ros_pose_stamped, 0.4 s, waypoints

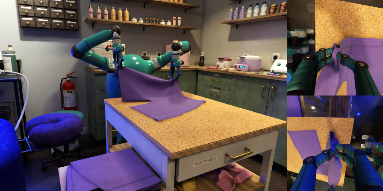R 446 -311 1001, 23 1 -97, -97 0 -23, 0, tips 0 -7 143, 12 7 145, -12 7 145. L 524 104 905, 0 0 -100, 100 0 0, 2, tips 0 9 143, 12 -10 145, -12 -9 145. Base. Camera 1612 -863 1102, -82 52 -22, 53 85 1
right_pose: {position: {x: 0.4463, y: -0.3109, z: 1.0014}, orientation: {x: -0.702, y: 0.703, z: -0.081, w: 0.085}}
right_gripper: {position: 0.0000}
right_thumb: {thumb_x: 0.0000, thumb_y: -0.0071, thumb_z: 0.1427}
right_index: {index_x: 0.0115, index_y: 0.0075, index_z: 0.1452}
right_middle: {middle_x: -0.0115, middle_y: 0.0069, middle_z: 0.1447}
left_pose: {position: {x: 0.5237, y: 0.1035, z: 0.9045}, orientation: {x: -0.707, y: -0.707, z: -0.002, w: 0.000}}
left_gripper: {position: 0.0021}
left_thumb: {thumb_x: 0.0000, thumb_y: 0.0094, thumb_z: 0.1432}
left_index: {index_x: 0.0115, index_y: -0.0104, index_z: 0.1448}
left_middle: {middle_x: -0.0115, middle_y: -0.0093, middle_z: 0.1446}
base: {forward: 0.0000, left: 0.0000, turn_left: 0.000}

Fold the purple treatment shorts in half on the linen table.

right_pose: {position: {x: 0.5149, y: -0.3103, z: 1.0398}, orientation: {x: -0.697, y: 0.697, z: -0.119, w: 0.119}}
right_thumb: {thumb_x: 0.0000, thumb_y: 0.0095, thumb_z: 0.1336}
right_index: {index_x: 0.0115, index_y: -0.0065, index_z: 0.1388}
right_middle: {middle_x: -0.0115, middle_y: -0.0057, middle_z: 0.1386}
left_pose: {position: {x: 0.5567, y: 0.1032, z: 0.9223}, orientation: {x: -0.707, y: -0.707, z: -0.002, w: 0.001}}
left_gripper: {position: 0.0000}
left_thumb: {thumb_x: 0.0000, thumb_y: -0.0080, thumb_z: 0.1342}
left_index: {index_x: 0.0115, index_y: 0.0023, index_z: 0.1396}
left_middle: {middle_x: -0.0115, middle_y: 0.0027, middle_z: 0.1396}
